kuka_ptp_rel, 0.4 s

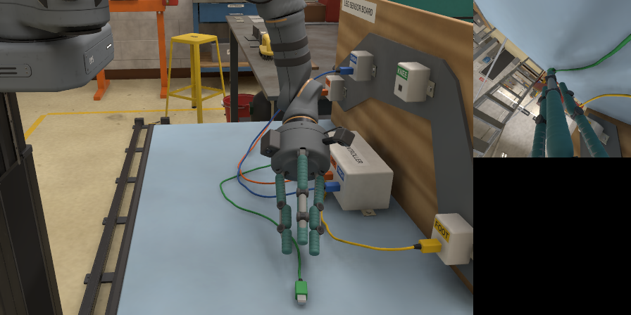R joints 47 -61 83 83 138 -76 95, 515 -270 49, -8 -85 -52, 3 52 -85, 32. Torso joints 862. Base. Camera 414 -881 460, 1 91 -40, 100 -1 0

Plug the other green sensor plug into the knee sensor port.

PTP_REL {A1 -0.45, A2 1.34, A3 0.96, A4 -1.36, A5 0.45, A6 -0.33, A7 -0.33}
